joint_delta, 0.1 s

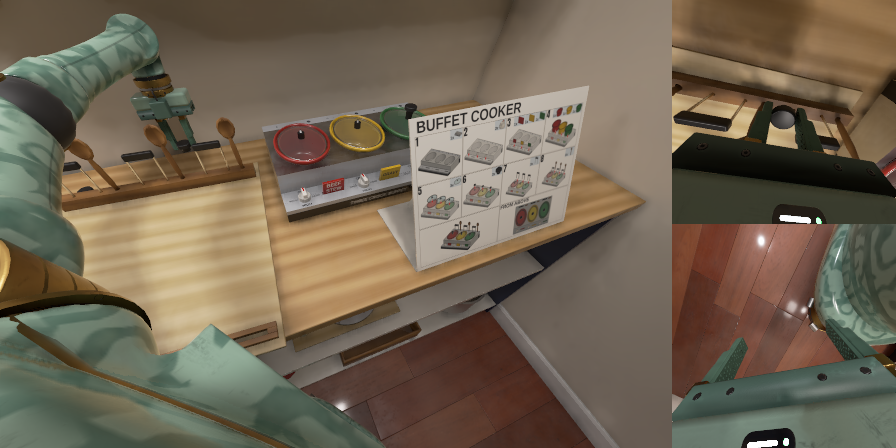R joints 29 32 -122 56 -135 22 -118, 83 -323 407, -26 0 -97, -1 100 0, 110. L joints 104 70 -92 44 133 -120 61, 446 663 965, -7 -7 -99, 73 -69 0, 31. Torso joints 279. Base. Head 30 50. Camera 157 39 1309, 56 32 -77, 50 -87 0

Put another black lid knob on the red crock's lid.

L535491506486514442529469 B500500500
